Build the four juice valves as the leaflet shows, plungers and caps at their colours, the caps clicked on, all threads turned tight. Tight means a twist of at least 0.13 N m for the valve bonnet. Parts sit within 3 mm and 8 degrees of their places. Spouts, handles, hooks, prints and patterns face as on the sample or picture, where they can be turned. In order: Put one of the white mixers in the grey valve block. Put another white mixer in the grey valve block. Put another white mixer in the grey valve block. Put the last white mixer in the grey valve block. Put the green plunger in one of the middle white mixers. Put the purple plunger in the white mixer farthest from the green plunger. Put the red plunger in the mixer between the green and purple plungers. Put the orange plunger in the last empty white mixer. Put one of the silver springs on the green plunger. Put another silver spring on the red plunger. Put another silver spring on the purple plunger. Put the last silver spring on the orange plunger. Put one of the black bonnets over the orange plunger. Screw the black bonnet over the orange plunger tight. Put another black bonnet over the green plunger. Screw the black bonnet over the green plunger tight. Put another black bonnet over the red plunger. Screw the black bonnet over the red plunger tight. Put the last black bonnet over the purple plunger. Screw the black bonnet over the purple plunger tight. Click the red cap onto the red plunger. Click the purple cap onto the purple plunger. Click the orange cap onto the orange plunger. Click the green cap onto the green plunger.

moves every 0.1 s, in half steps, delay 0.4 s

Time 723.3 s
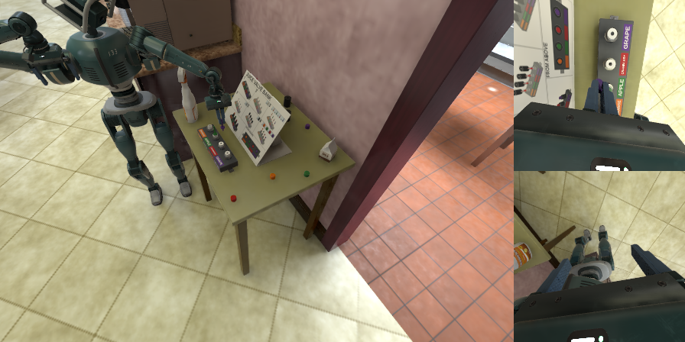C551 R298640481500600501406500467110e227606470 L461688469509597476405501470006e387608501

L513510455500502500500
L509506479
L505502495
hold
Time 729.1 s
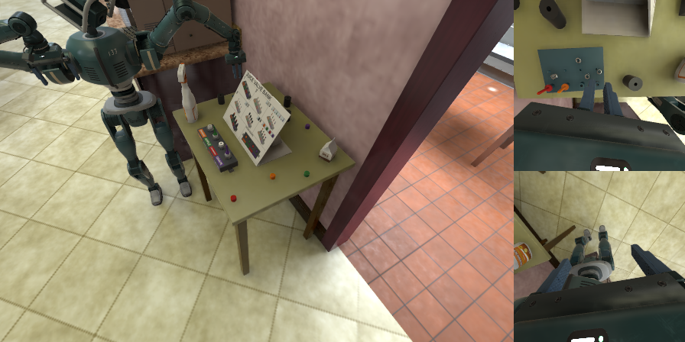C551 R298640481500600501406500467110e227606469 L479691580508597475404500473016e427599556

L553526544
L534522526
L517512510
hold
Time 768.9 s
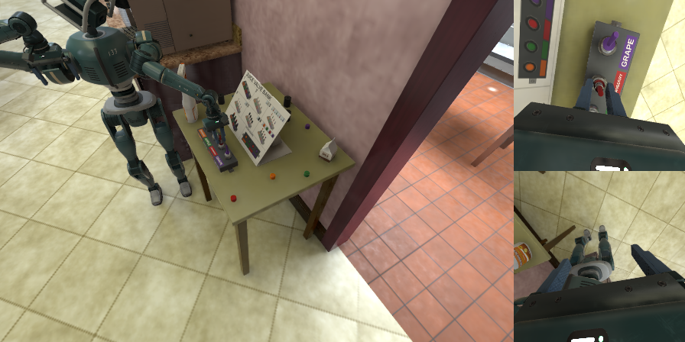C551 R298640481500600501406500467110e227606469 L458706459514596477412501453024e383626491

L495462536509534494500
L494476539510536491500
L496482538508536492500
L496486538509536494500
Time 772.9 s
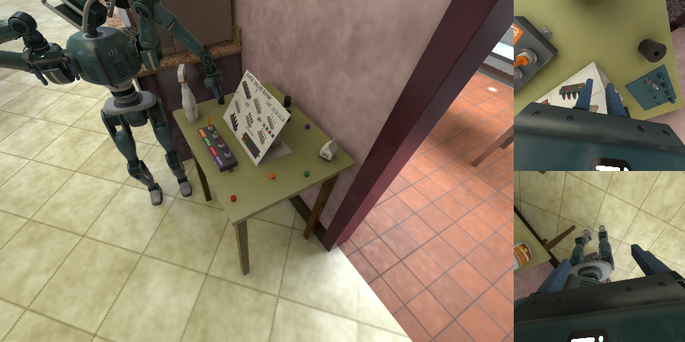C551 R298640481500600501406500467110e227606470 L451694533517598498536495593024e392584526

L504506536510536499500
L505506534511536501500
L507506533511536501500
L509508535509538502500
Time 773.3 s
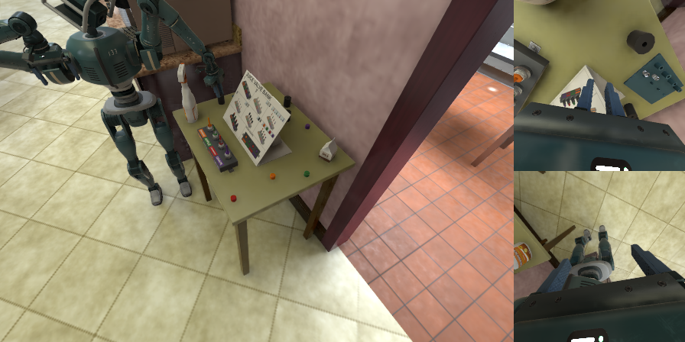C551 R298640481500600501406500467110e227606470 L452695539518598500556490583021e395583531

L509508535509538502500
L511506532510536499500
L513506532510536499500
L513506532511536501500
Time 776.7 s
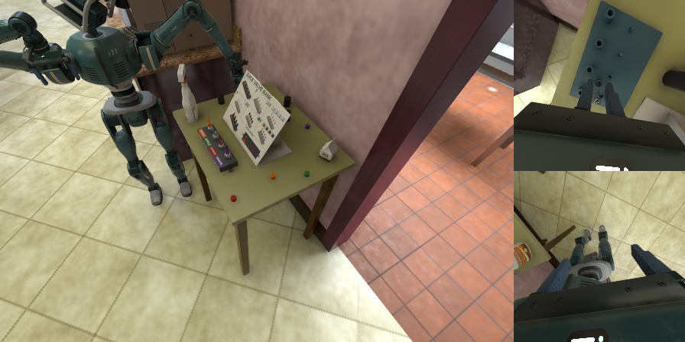C551 R298640481500600501406500467110e227606470 L482715580520596517565500424021e429601565

hold
hold
L500500500500500500490
hold
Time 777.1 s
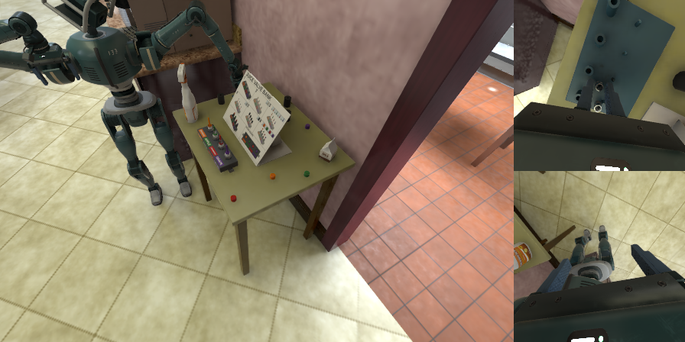C551 R299640481500600501406500467110e227606470 L482723580520596518565500424021e433606565

hold
L500500500500500500496
hold
hold
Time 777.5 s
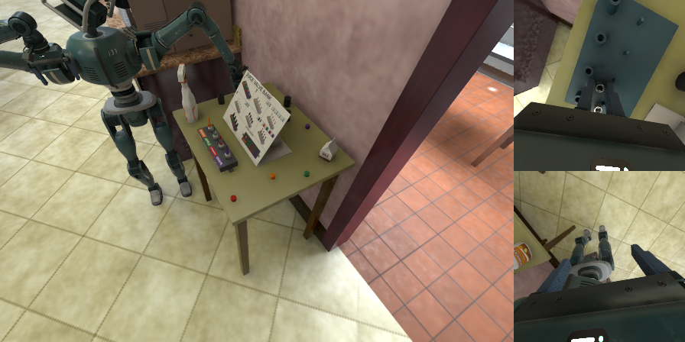C551 R298640481500600501406500467110e227606470 L482723580520596517565500424017e433606565

L500480500
L498462499500498500500
L487456489495488497500
L474458482493476496500
L467466476491470496500
L464474473491466496500
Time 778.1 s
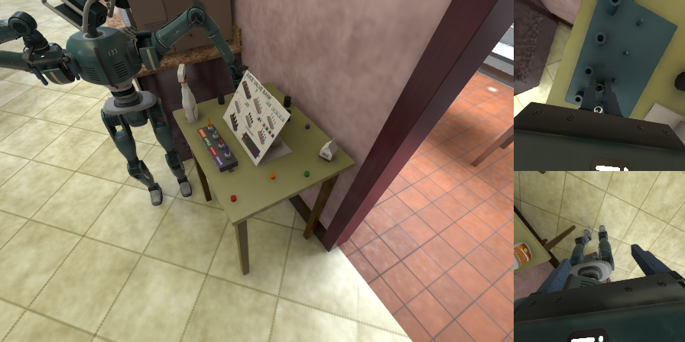C551 R299640481500600501406500467110e227606470 L482720580520596517565500424013e431603565

L463478471491464496500
L463480471489464497500
L462482473489464497500
L462482473489464497500
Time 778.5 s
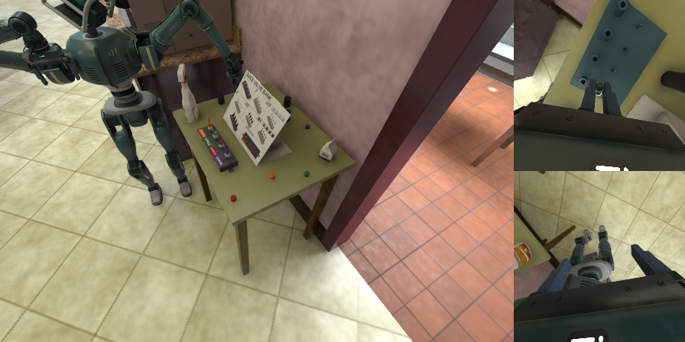C551 R298640481500600501406500467110e227606470 L476712576520597515578494438013e424595561

L461482471491464496500
L463484471491464496500
L466486472489466497500
L467486471489466497500
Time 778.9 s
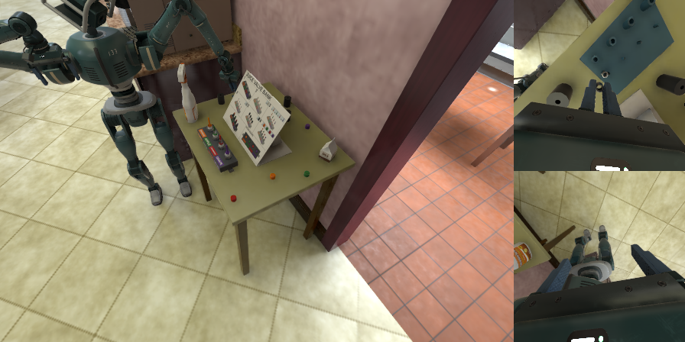C551 R298640481500600501406500467110e227606469 L469708570519597513591488459013e420590558

L469486471489464499500
L473488468489464499500
L477488467491464498500
L480488466491464498500
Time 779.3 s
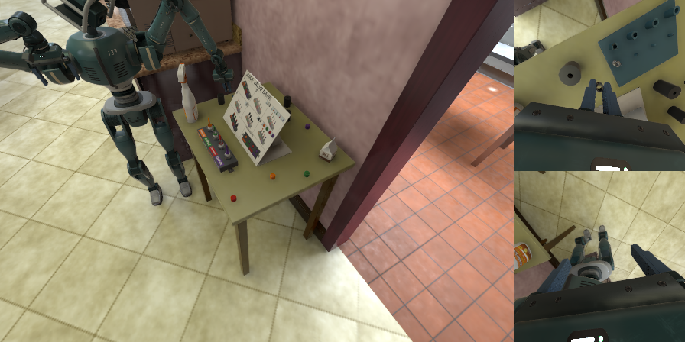C551 R298640480500600501406500467110e227606470 L460704564519598510598483486013e413586553

L482490463489466499500
L484490465489464499500
L488490464489464499500
L490490461490464501500e476500465
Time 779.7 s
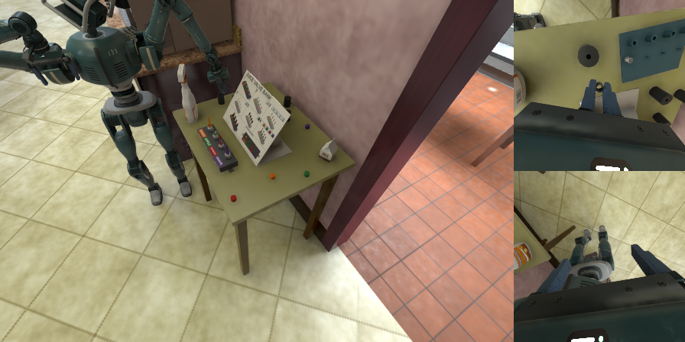C551 R298640481500600501406500467110e227606470 L454701556518598507596481519013e406582547

L492490461490464501500
L493490460491464498500
L495490460490464501500
L496492462490464501500
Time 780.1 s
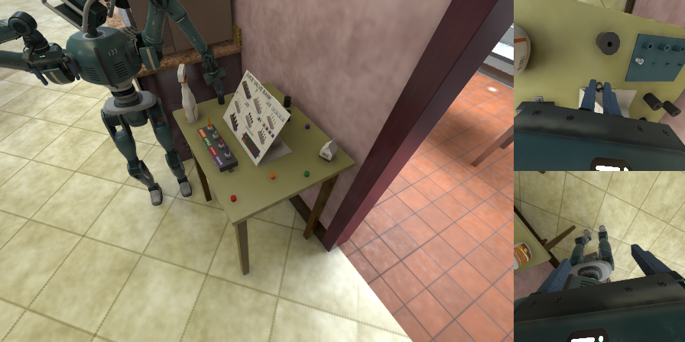C551 R298640481500600501406500467110e227606470 L451699549518598504589482543013e402581543

L497492459490466501500
L499492459492466500500
L501492458492464500500
L501492458490464501500
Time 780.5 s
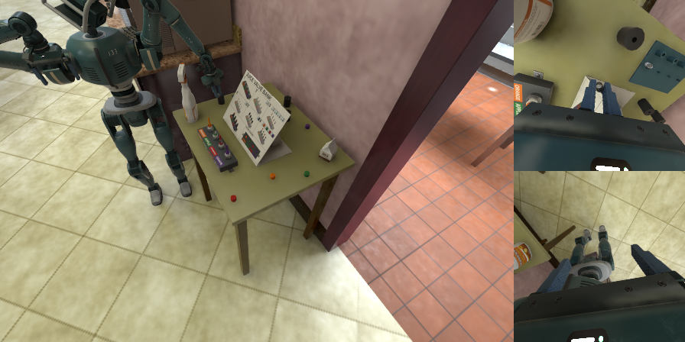C551 R298640481500600501406500467110e227606470 L449696539516599501571488569013e395582533

L501492458490464501500
L503492458490464503500
L503494458490464503500
L505494457490464503500
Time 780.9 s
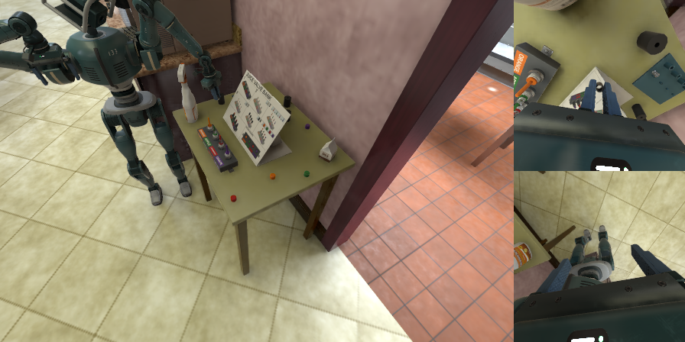C551 R298640481500600501406500467110e227606470 L449695531516599499552492585013e392584527

L505494457492464502500
L506494459492466502500
L503496474494480502500
hold
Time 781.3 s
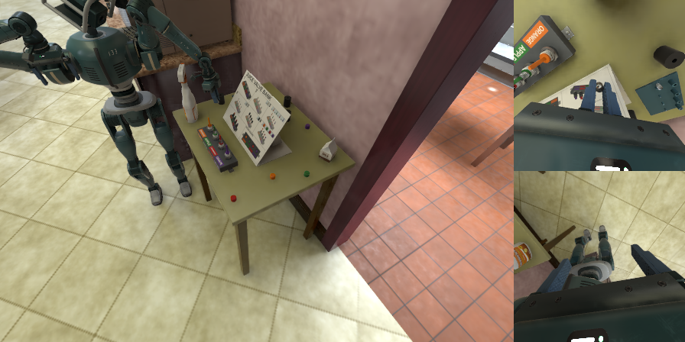C551 R298640481500600501406500467110e227606470 L449693521515599496527500596013e387587520

hold
L501500502500500500500
L501500498500496500500
L503496481496484501500
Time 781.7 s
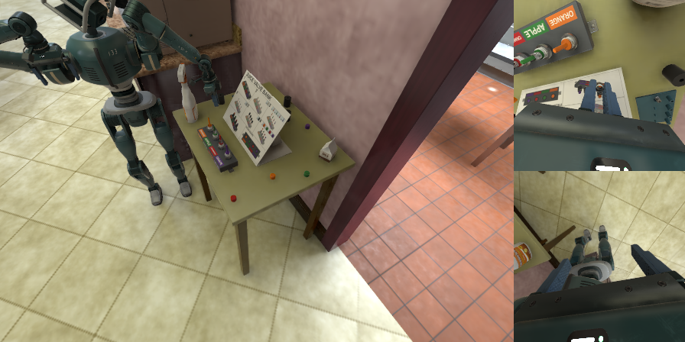C551 R298640480500600501406500467110e227606470 L450692513515599494505506600013e384590514

L507494463492472502500
L509494456492466502500
L510494454493464504500
L510494454491464505500
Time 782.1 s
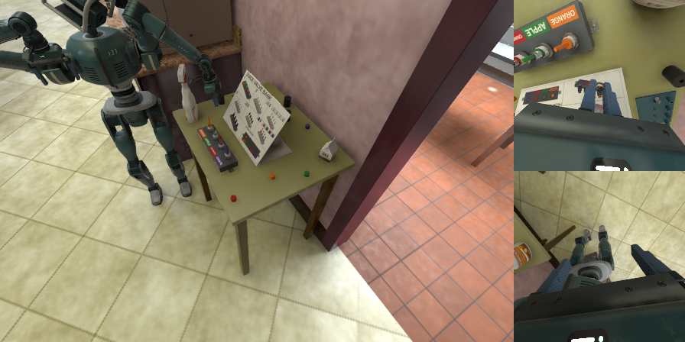C551 R298640481500600501406500467110e227606470 L450692513515599494503506600013e384591514

L511494456491464505500
L511494456491464505500
L510494454491464505500
L510496454491464505500
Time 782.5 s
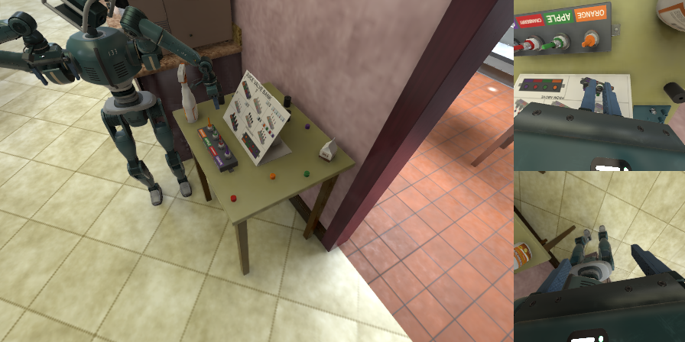C551 R298640481500600501406500467110e227606470 L452690502514599491476512596013e381596507

L512496453491462505500
L513494455491462505500
L511494456491464505500e506516490
L510494454491464506500e508516490
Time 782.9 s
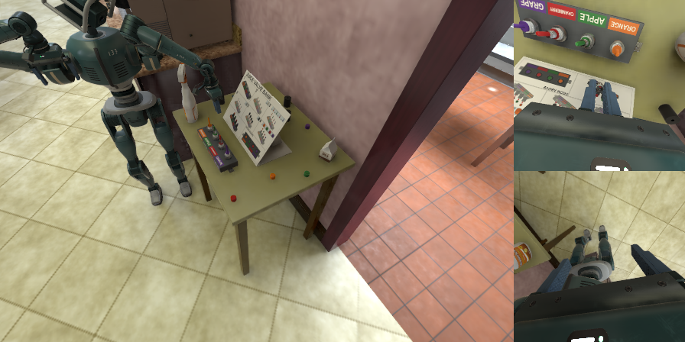C551 R298640481500600501406500467110e227606470 L454689494513598489453516587013e381600504

L512494453491464506500e508520490
L513496455491464506500e510522489
L513496455491464506500e510522489
L510496454491464506500e510522489
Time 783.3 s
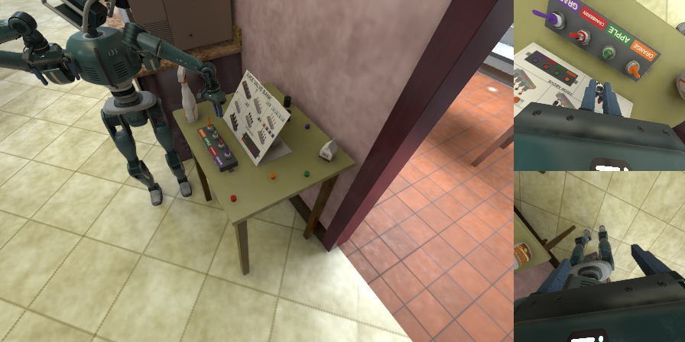C551 R298640481500600501406500467110e227606470 L457688483513598486430519569013e381605501

L510496454491464506500e512522491
L512496453492464508500e514522492
L513496455492464508500e517522493
L513496455491464506500e517520495
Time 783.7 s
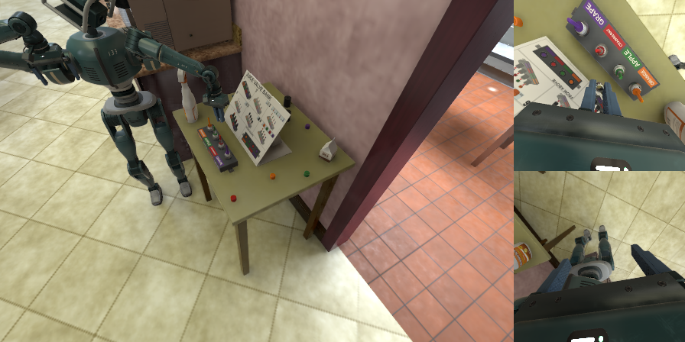C551 R298640481500600501406500467110e227606470 L459686473512598483413519546013e383610498

L511496456492464508500
L510496454492464508500
L512498453492464508500
L512500453492464508500
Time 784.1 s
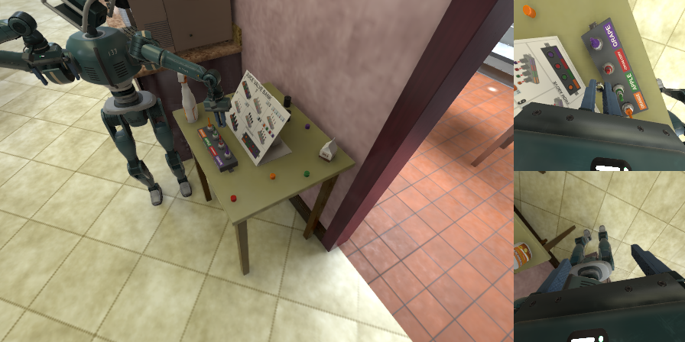C551 R298640481500600501406500467110e227606470 L461685463511597480403515519013e386615496

L511502456492464508500
L510506462494468508500
L508508469496474507500
L506506482497486503500
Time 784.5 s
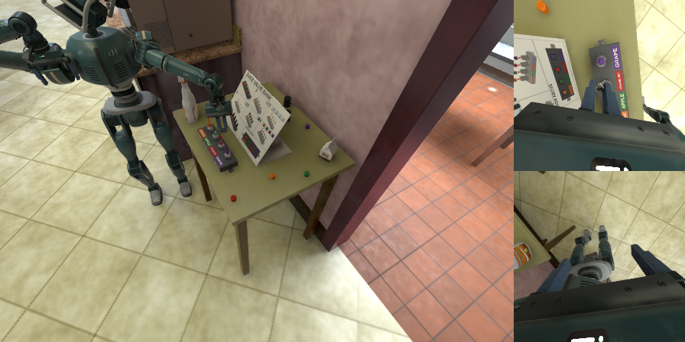C551 R298640481500600501406500467110e227606470 L464685453511597478401509491013e391620496

L500502494498496501500
hold
hold
hold
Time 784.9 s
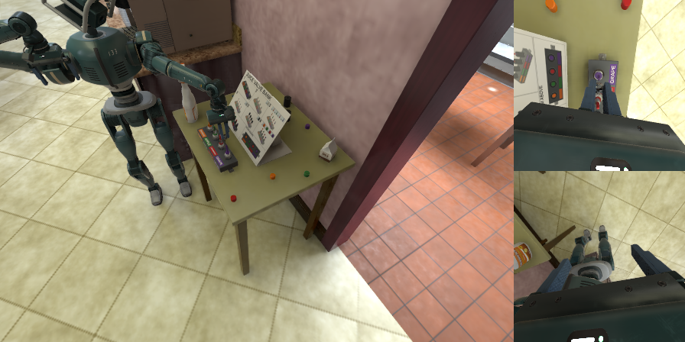C551 R298640481500600501406500467110e227606470 L466686444510597476406502467013e396626496

hold
L500500500
hold
hold
L500512500
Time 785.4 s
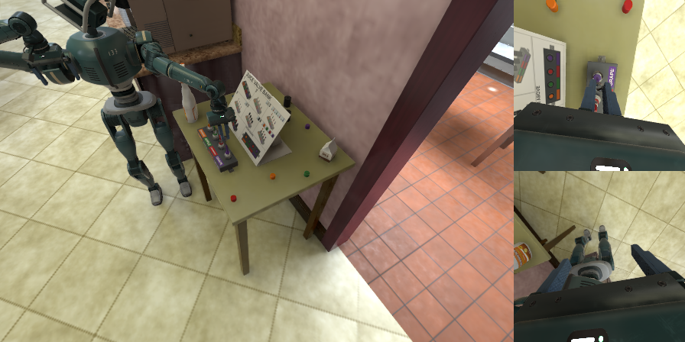C551 R298640481500600501406500467110e227606470 L466686444511596476406502466013e396626496

L500526500
L500534500
L500532500
L500526500
L500518500
hold
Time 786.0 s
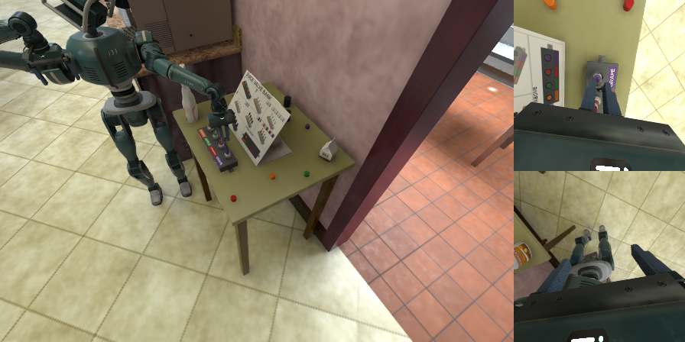C551 R298640481500600501406500467110e227606470 L466690444510596476406501466013e396628495

hold
hold
L500514500
L500530500
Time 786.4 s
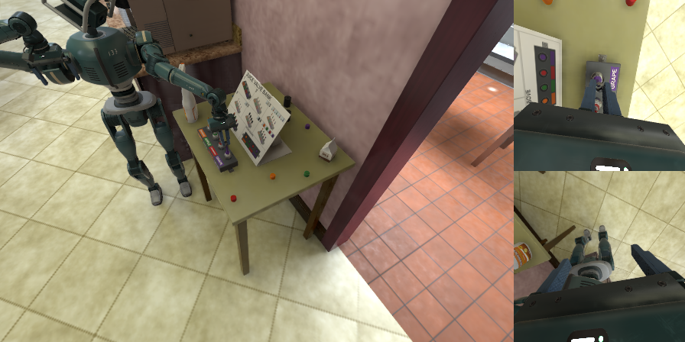C551 R298640481500600501406500467110e227606470 L466695443510596476406502466013e397630495

L502540499
L502542499
L500536500
L498528501500500500511
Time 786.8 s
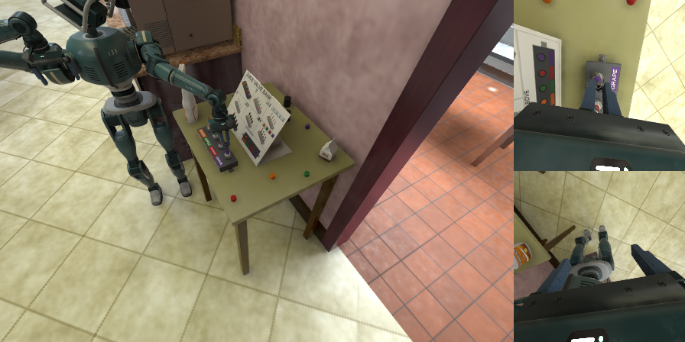C551 R298640481500600501406500467110e227606470 L466698443510596476406502466013e397632494

L500514500
hold
hold
hold
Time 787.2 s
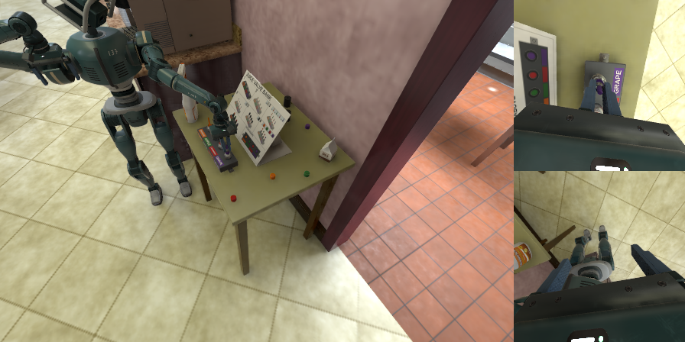C551 R298640481500600501406500467110e227606470 L466706443510596476406501466015e398636494

hold
L501480502
L499458504500498500500
L495436520500496500500
L492426541500492500500e470432504
L489430567500488500500
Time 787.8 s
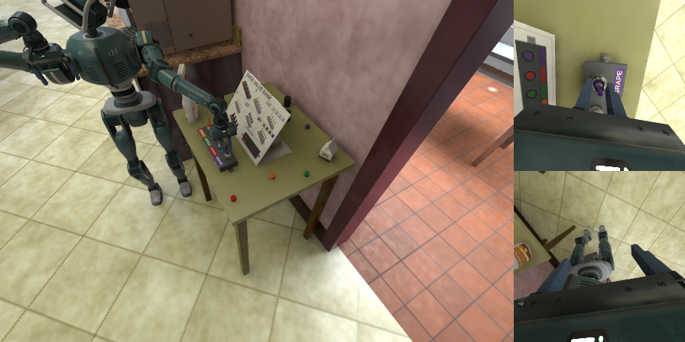C551 R298640481500600501406500467110e227606470 L466706443510596476406501466024e398637494

L487446589502486499500
L483464600502482499500
L483478606500480500500
L484490610500480500500
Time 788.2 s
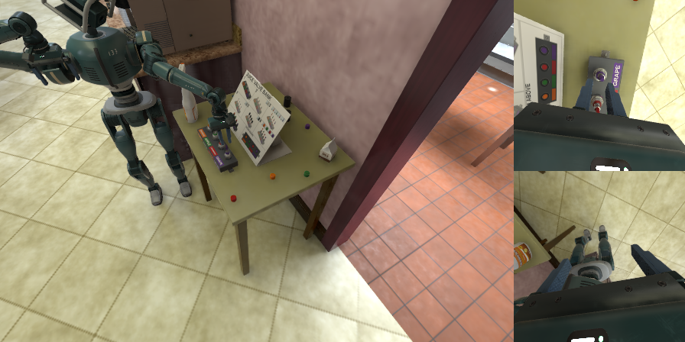C551 R298640480500600501406500467110e227606469 L466694448511596476407502462024e393627494

L485498612502480499500e475464515
L485504612501480498500e481466515
L483508612499480498500e490472515
L485510612500480500500e498474515
